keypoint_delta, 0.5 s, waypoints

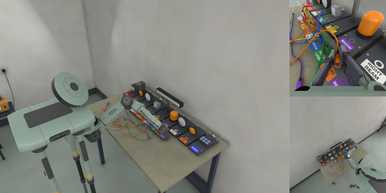R 120 1240 1432, -2 57 82, 100 0 2, 12. Base. Camera 1301, -1 55 84, 100 1 0

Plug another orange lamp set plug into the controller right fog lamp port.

R500505493511501499488501499 B500500500
